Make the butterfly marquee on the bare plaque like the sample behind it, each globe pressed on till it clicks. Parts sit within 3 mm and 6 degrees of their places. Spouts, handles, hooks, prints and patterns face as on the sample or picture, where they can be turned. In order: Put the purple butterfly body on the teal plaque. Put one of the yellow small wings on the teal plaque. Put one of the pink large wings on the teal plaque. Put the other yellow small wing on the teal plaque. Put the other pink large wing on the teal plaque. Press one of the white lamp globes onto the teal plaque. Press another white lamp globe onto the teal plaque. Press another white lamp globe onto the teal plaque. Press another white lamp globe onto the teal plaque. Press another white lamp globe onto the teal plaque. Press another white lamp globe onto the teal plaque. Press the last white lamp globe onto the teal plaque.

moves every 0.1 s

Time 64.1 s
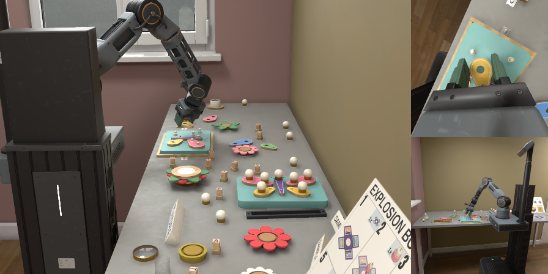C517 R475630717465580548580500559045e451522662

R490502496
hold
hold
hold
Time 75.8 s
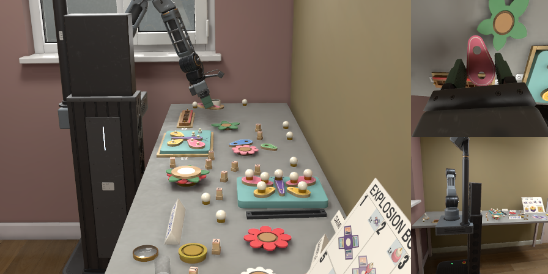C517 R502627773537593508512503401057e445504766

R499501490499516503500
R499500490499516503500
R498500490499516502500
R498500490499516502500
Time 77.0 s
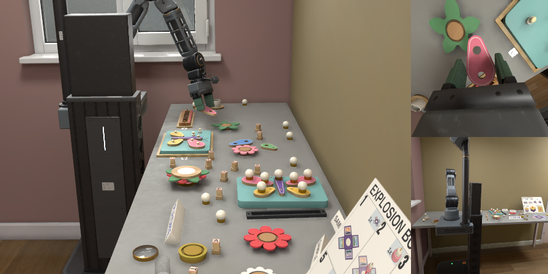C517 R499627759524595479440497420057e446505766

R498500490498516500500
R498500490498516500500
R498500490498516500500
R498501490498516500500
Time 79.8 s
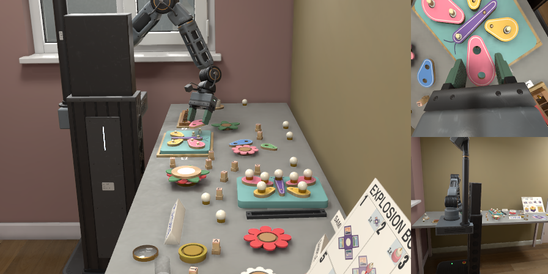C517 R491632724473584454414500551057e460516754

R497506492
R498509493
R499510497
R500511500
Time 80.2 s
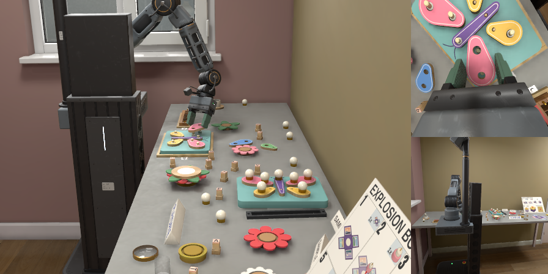C517 R490636722472584454414500552057e462519752

R500511500
R500511500
R501510500
R500507500
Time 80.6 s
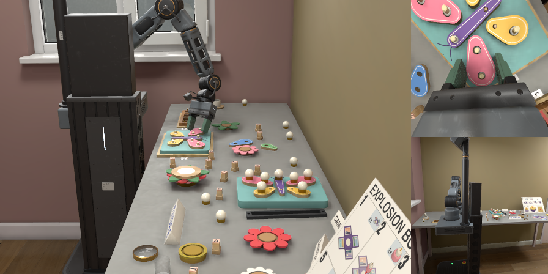C517 R490641722472584454414500552057e465522751

hold
hold
R500500500500500500512
hold
hold
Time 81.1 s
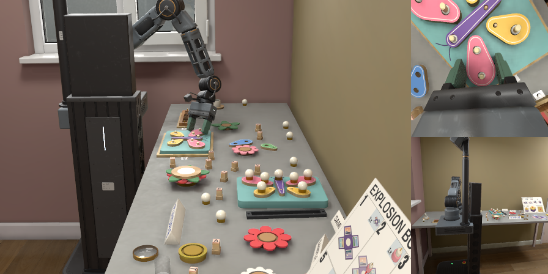C517 R490641722472584454414500552058e466522751

hold
hold
hold
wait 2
R500487500500500500480
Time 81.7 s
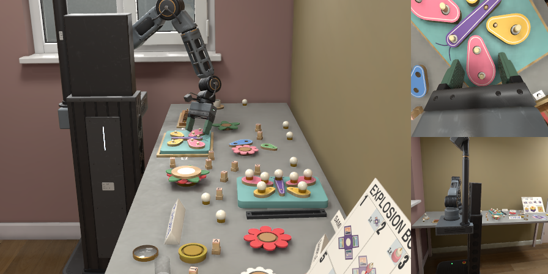C517 R490641722472584454414500552069e466523751

R503474501500499500500
R514468505500494500500
R526469508499489501500
R535478511499485501500
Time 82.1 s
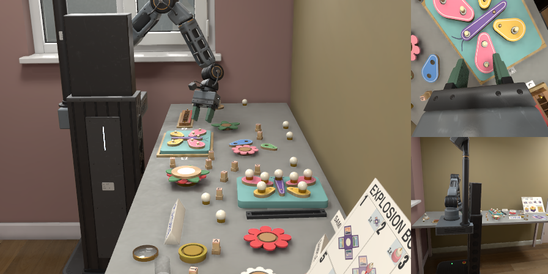C517 R496628723476584451410500544049e460516755

R539489512499482500500
R539497512499482500500
R538500512499482500500
R537501512498481500500
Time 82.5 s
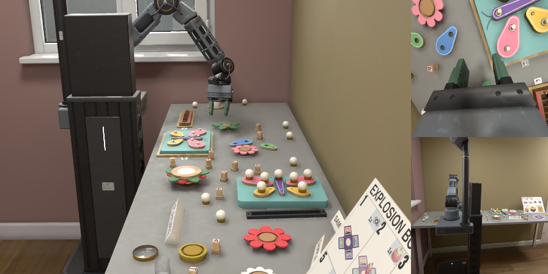C517 R513626729490583446402500518049e463518759

R536500512498481500500
R535500511499482500500
R535500511499482499500
R535501512499481499500
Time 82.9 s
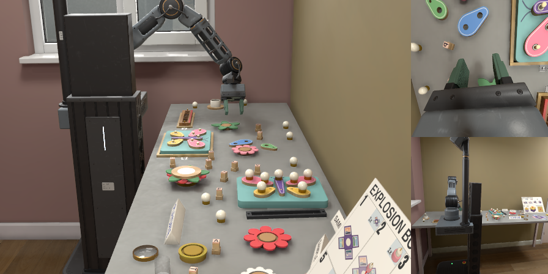C517 R527626733504582443400499493049e467523762

R535501512499481499500
R535500512499482499500
R535500512499482499500
R535500512499481499500
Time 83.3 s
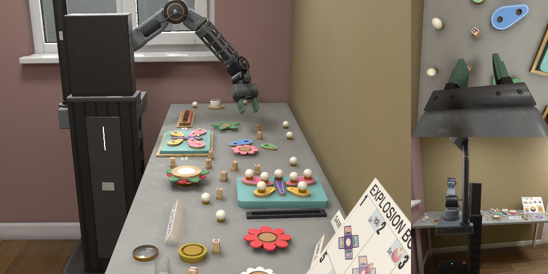C517 R545626739522581446408500462049e471528764

R536500513499481499500
R537501514499481499500
R539503514499482499500
R540505515499482499500
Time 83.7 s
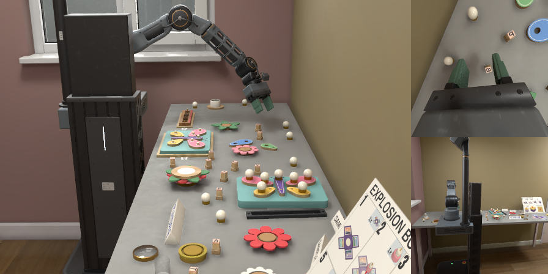C517 R562627745538580453422499437049e475535765

R542506516499482499500
R543509516500486499500
R542512514500491499500
R534512511
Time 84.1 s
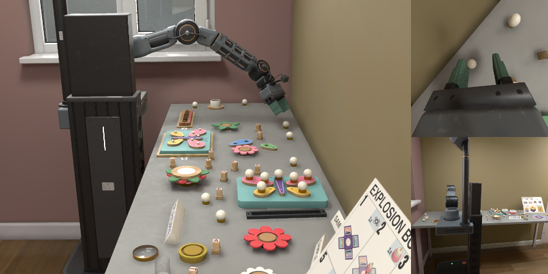C517 R580631752547579461437499422049e482551767

R523509508
R512504504
hold
R500500500
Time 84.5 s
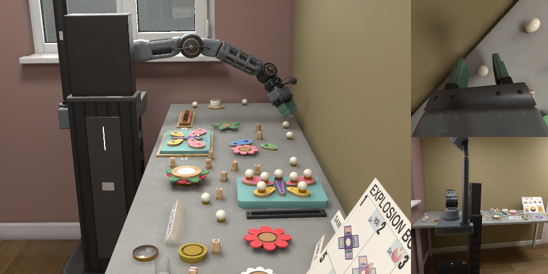C517 R586634754548579462438499422049e484561767

hold
R499501501
R497508502
R494515503500499500500
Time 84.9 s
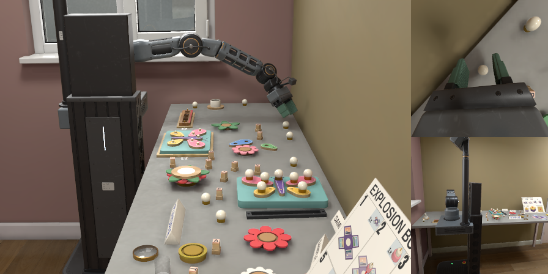C517 R586635754548579462438500422049e484561768

R495521503
R498521501
R499519500501500499500
R500513500
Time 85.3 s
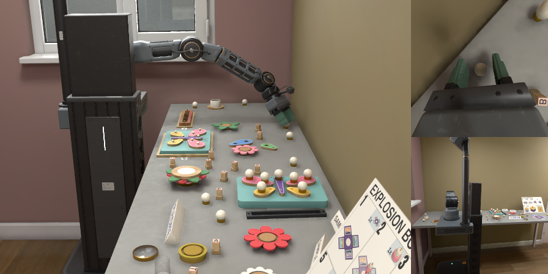C517 R584644755548579463439500421049e484565768

R500506500500500500500
hold
hold
R499500500500500500466
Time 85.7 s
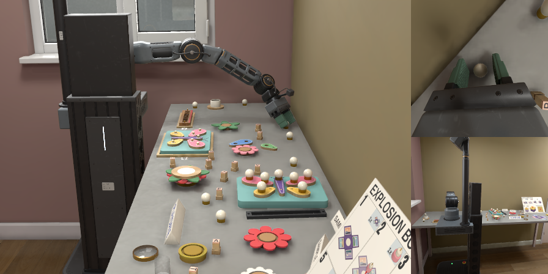C517 R584645755548579463439500421049e485567768

R500500500
hold
hold
hold
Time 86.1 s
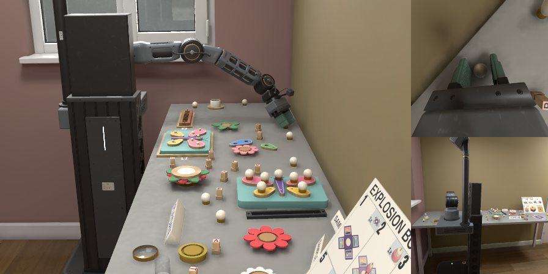C517 R585646755548579463439500421036e485567768

hold
hold
hold
hold
hold
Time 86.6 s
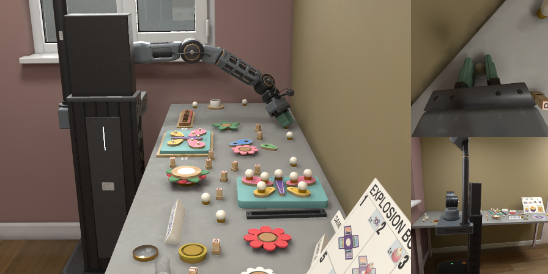C517 R584646755548579463439500421024e485567768

R499488500
R498474499
R494462497
R487459493500502500500
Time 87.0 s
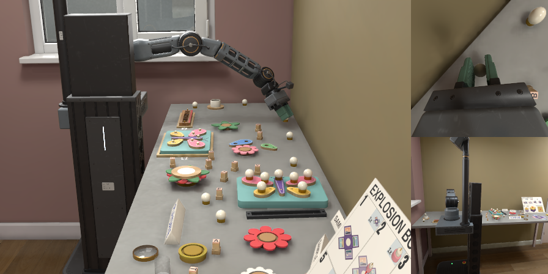C517 R583636754549579463439500421024e483557768

R475464486500504500500
R464475479500504501500
R458487475500505501500
R455496474500506501500
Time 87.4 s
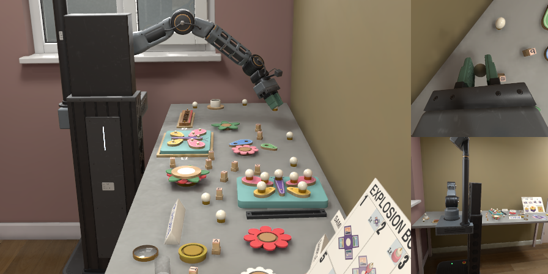C517 R569624746546579460434501425024e476536764

R454501474500507501500
R454502473500507501500
R454502473500506500500
R454502473500507500500
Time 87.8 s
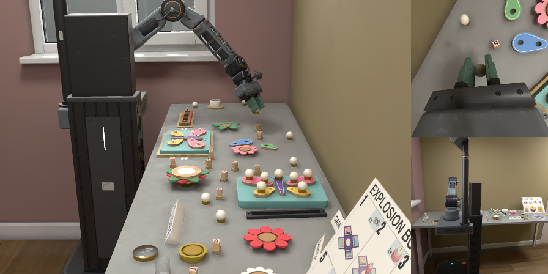C517 R549624735543579456427501431024e467523760

R454502473500507501500
R455502474500507501500
R455502474500507501500
R455502473500507501500
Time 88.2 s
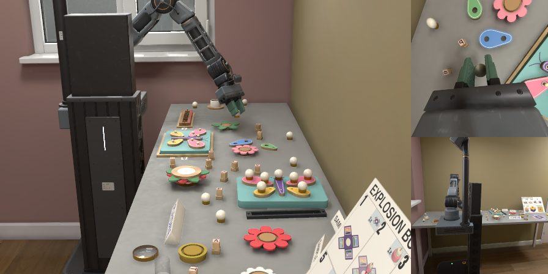C517 R529624723537579452421500439024e460516755

R455502473500507500500
R455502474500506500500
R455501474500506501500
R455502474499506501500
